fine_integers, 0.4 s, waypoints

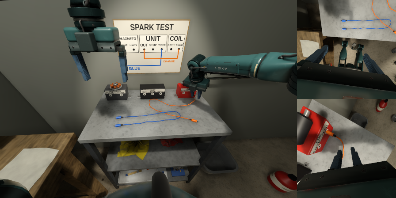R 620 -225 88, 20 -30 -93, -65 -75 10, 27. L 383 164 293, 0 0 -100, 0 -100 0, 110. Camera 116 8 417, 80 7 -60, 9 -100 0
62043,-22463,8776,27228,-9866,4379,2728,38333,16400,29330,31409,23,10,11000

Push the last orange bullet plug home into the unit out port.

57609,-21451,8520,24193,-15543,3893,2728,38326,16405,29334,31409,24,13,11000
